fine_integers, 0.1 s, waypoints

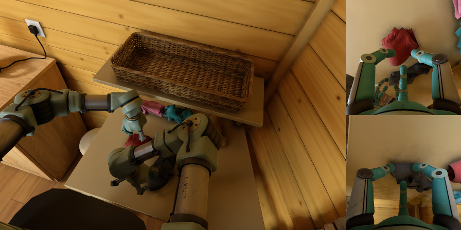R 396 -40 43, 21 -25 -95, 97 19 16, 45, tips 0 -31 146, 26 15 147, -27 16 146. L 557 66 111, 12 0 -99, 98 -14 12, 40, tips 0 28 146, 24 -14 146, -24 -14 146. Base. Camera 118 -174 874, 60 13 -79, 29 -95 7
39578,-3977,4260,18118,21522,-813,4536,0,-3060,14644,2634,1545,14670,-2674,1551,14641,55717,6564,11071,23150,20032,1463,4013,0,2766,14648,2448,-1407,14631,-2444,-1426,14602,0,0,0

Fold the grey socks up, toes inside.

39737,-4201,2756,18088,21745,-822,4563,0,-3086,14651,2661,1572,14679,-2652,1559,14701,55786,6521,11108,23157,20038,1479,4018,0,2761,14652,2504,-1448,14634,-2520,-1515,14598,20,-1,-3
